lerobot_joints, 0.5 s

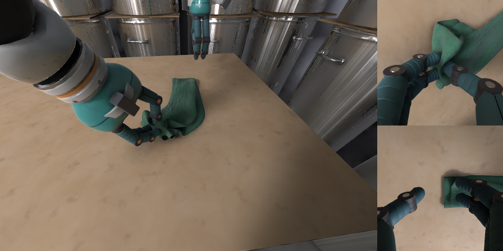R joints 97 73 -108 81 -71 64 53, 510 -399 892, -1 0 -100, -85 53 1, 40, tips 0 -29 145, 12 28 146, -12 28 147. L joints 103 23 -107 103 -116 32 42, 366 -134 835, 12 -46 -88, 22 -85 48, 0, tips 0 11 146, 12 -6 147, -12 -5 146. Torso joints 480. Base. Head -42 45. Camera 169 -54 1036, 53 -47 -71, -67 -74 0
{"right_j1.pos": 96.9, "right_j2.pos": 72.6, "right_j3.pos": -108.1, "right_j4.pos": 80.6, "right_j5.pos": -70.7, "right_j6.pos": 64.2, "right_j7.pos": 53.1, "right_grip.pos": 32, "right_thumb_x.pos": 0.0, "right_thumb_y.pos": -28.9, "right_thumb_z.pos": 145.3, "right_index_x.pos": 11.5, "right_index_y.pos": 27.9, "right_index_z.pos": 146.4, "right_middle_x.pos": -11.5, "right_middle_y.pos": 28.3, "right_middle_z.pos": 146.5, "left_j1.pos": 102.7, "left_j2.pos": 23.2, "left_j3.pos": -106.9, "left_j4.pos": 103.3, "left_j5.pos": -115.6, "left_j6.pos": 32.1, "left_j7.pos": 41.6, "left_grip.pos": 0, "left_thumb_x.pos": 0.0, "left_thumb_y.pos": 11.4, "left_thumb_z.pos": 145.6, "left_index_x.pos": 11.5, "left_index_y.pos": -6.2, "left_index_z.pos": 146.8, "left_middle_x.pos": -11.5, "left_middle_y.pos": -4.8, "left_middle_z.pos": 146.3, "t1.pos": 479.7, "forward.pos": 0.0, "left.pos": 0.0, "turn_left.pos": 0.0, "pan.pos": -41.9, "tilt.pos": 45.0}

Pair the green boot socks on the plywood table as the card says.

{"right_j1.pos": 97.1, "right_j2.pos": 72.8, "right_j3.pos": -108.1, "right_j4.pos": 80.8, "right_j5.pos": -70.8, "right_j6.pos": 64.2, "right_j7.pos": 53.3, "right_grip.pos": 31, "right_thumb_x.pos": 0.0, "right_thumb_y.pos": -28.9, "right_thumb_z.pos": 145.3, "right_index_x.pos": 11.5, "right_index_y.pos": 28.0, "right_index_z.pos": 146.3, "right_middle_x.pos": -11.5, "right_middle_y.pos": 27.6, "right_middle_z.pos": 147.0, "left_j1.pos": 107.6, "left_j2.pos": 20.0, "left_j3.pos": -108.7, "left_j4.pos": 100.5, "left_j5.pos": -103.2, "left_j6.pos": 34.0, "left_j7.pos": 35.4, "left_grip.pos": 30, "left_thumb_x.pos": 0.0, "left_thumb_y.pos": 29.6, "left_thumb_z.pos": 145.1, "left_index_x.pos": 11.5, "left_index_y.pos": -28.6, "left_index_z.pos": 146.3, "left_middle_x.pos": -11.5, "left_middle_y.pos": -28.6, "left_middle_z.pos": 146.3, "t1.pos": 479.1, "forward.pos": -0.1, "left.pos": 0.0, "turn_left.pos": 0.0, "pan.pos": -41.7, "tilt.pos": 45.0}
